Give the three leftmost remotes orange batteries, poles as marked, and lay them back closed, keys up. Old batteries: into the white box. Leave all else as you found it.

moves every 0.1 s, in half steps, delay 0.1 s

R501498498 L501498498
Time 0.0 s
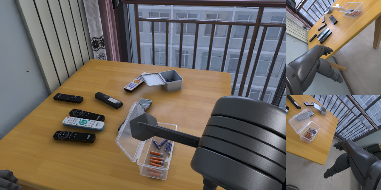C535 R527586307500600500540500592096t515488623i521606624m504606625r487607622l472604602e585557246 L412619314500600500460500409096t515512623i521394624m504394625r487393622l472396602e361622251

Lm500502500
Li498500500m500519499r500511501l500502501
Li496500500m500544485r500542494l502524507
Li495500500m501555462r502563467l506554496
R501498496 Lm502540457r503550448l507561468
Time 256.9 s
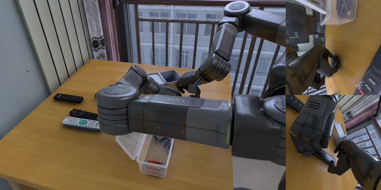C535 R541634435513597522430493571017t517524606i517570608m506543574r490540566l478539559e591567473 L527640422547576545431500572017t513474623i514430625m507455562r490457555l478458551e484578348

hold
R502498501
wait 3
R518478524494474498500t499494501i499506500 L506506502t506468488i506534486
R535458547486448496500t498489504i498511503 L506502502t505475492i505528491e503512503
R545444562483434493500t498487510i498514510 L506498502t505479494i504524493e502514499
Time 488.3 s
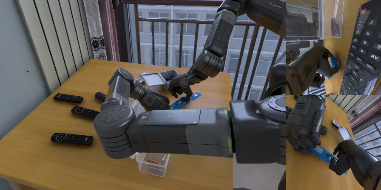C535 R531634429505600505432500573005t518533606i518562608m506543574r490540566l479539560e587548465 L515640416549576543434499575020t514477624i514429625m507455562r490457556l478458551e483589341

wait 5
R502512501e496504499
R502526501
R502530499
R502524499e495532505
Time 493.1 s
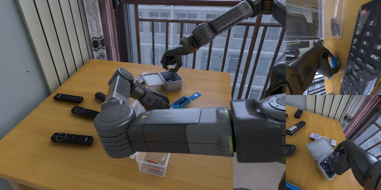C535 R524623469477596486428493569000t518536606i519557608m507545563r490543556l478541551e624553482 L515640415548576543434499575020t515477624i514429625m507455562r490457556l478458551e483588341

hold
hold
R501516498
R501534498
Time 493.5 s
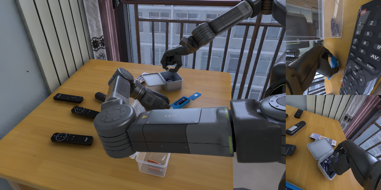C535 R524623468477596486428493569000t518536606i519557608m507545563r490543556l478541551e624553482 L515640415548576543434499575020t515477624i514429625m507455562r490457556l478458551e483588341

R501544498
R500538500
R501522498
R501506498t501509495i501491495
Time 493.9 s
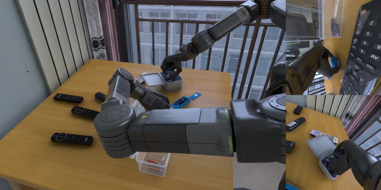C535 R524631468477596486428493569000t518536606i519557608m507545563r490543556l478541551e622558483 L515640415548576543434499575020t515477624i514429625m507455562r490457556l478458551e483588341

Rt500503499i500497499
Rt500499500i500501500
Rt500498500
Rt500497500i500503500
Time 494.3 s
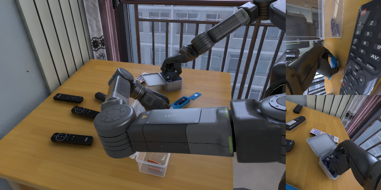C535 R524632468477596486428493569000t517535606i518557608m507545563r490543556l478541551e622559483 L515640415548576543434499575020t515477624i514429625m507455562r490457556l478458551e483588341

Rt500494501i499507500m500499504r500498502l500499502
Ri499507500m500498507r500498506l500499503
Rt500497500m500499508r500500505
Rm500500506r500500503l501499505
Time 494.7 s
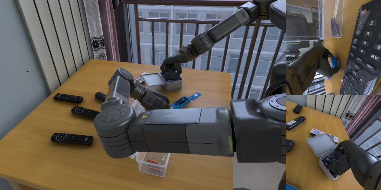C535 R524632468477596486428493569008t517530607i518563608m507543566r490541558l478540553e622559483 L515640415548576543434499575020t515477624i514429625m507455562r490457556l478458551e483588341

Rm500501504r500500502
Rt500499500m500500503r500500502l501499504
Rr500500502l500500502
Rr500500502l500500502
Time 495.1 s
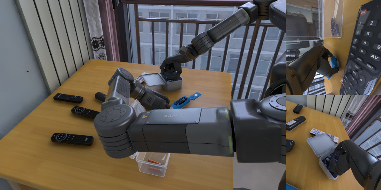C535 R524632468477596486428493569010t517529606i517565608m507543574r490541564l478539559e622559483 L515640415548576543434499575020t515477624i514429625m507455562r490457556l478458551e483588341

Rr500500502
hold
Rr500499501
R501476498r500499501
R501438498e509464496
R500402500t499495500i499505499e517442492
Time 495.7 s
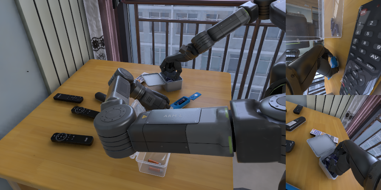C535 R524629468477596486428493569010t517529606i517565608m507543574r490540566l478539560e623559483 L515640415548576543434499575020t515477624i514429625m507455562r490457556l478458551e483588341

R500386500t499489501i499511499e518434488
R501390490500494500500t498486503i498514502e518442486
R503408474501486498500e516454488
R506434450503474497500e507468489
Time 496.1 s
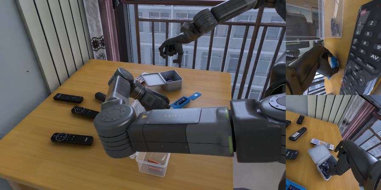C535 R524607467478596486427493568028t516517608i516577609m507543574r490540566l478539560e626547481 L515640415548576543434499575020t515477624i514429625m507455562r490457556l478458551e483588341

R509470424505458495500e504478493
R510490401506446493500t500499500e495484495
R516506390506440493500
R513514383508436494500
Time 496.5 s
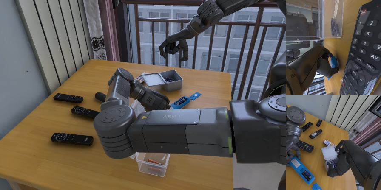C535 R527602448487598484407494537033t515514609i515580610m507543574r490540566l478539560e626541479 L515640415548576543434499575020t515477624i514429625m507455562r490457556l478458551e483589341

R511518383509434496500
R505520383509434496500e451496491
R499520384509436498500e436496484
R492522386511436499500e424502481
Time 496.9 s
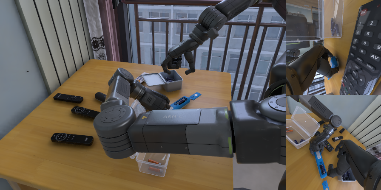C535 R528606425497599487400496491033t515513609i515580610m507543574r490540566l478539560e617540477 L515640415548576543434499575020t515477624i514429625m507455562r490457556l478458551e483589341

R485524390510436501500e415510477
R476528392510436501500e405518470
R469528394510438503500e402528465
R462532396507438504500e398542457
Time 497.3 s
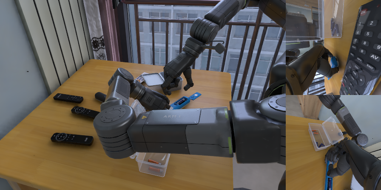C535 R524612403501600495414498449033t515513609i515580610m507543574r490540566l478539560e598543471 L515640415548576543434499575020t515477624i514429625m507455562r490457556l478458551e483589341

R453534398507436506500
R448532401506438508500
R451536399508438508500
R448534401508438508500
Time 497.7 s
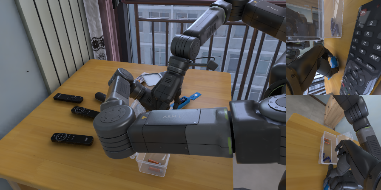C535 R515618384499600499440499420033t515513609i515580610m507543574r490540566l478539560e582552463 L515640415549576543434499575020t515477624i514429625m507455562r490457556l478458551e483589341

R448536401506436510500e416596413
R459528422504450509500e440588425
R482514460503474505500e473552462
R496500493e494514490
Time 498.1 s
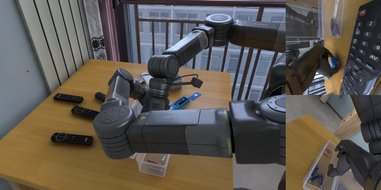C535 R505625367494600502475500403033t515513609i515580610m507543574r490540566l478539560e566570447 L515640415549576543434499575020t515477624i514429625m507455562r490457556l478458551e483589341

R501498502499500502500e501502502
hold
hold
hold
hold
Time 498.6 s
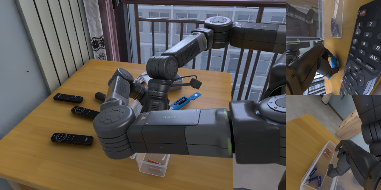C535 R505625367493600502476500403033t515513609i515580610m507543574r490540566l478539560e565572446 L515640415549576543434499575020t515477624i514429625m507455562r490457556l478458551e483589341

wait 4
R505498504
hold
hold
hold
R501510496511500507500e496502493
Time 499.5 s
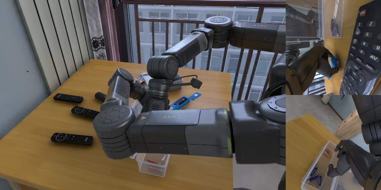C535 R505625367493600502476500403033t515513609i515580610m507543574r490540566l478539560e565572446 L515640415549576543434499575020t515477624i514429625m507455562r490457556l478458551e483589341

R499522489520498516500e492504485
R500528485526498520500e487508478
R499530487524498519500e487512478
R500536492519498514500e491526481
